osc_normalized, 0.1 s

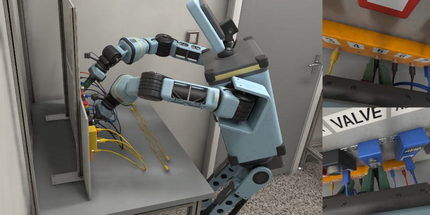R 727 -21 222, 60 27 -76, 41 -91 -1, 13. L 667 106 93, 59 25 -77, 40 -92 1, 13. Base. Camera 296 1383 848, 4 -90 -44, -99 -7 7

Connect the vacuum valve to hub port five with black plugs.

[-0.005, -0.002, 0.000, 0.000, 0.000, 0.000, 0.50, -0.003, -0.001, 0.000, 0.000, 0.000, 0.000, 0.50, 0.000, 0.000, 0.000]
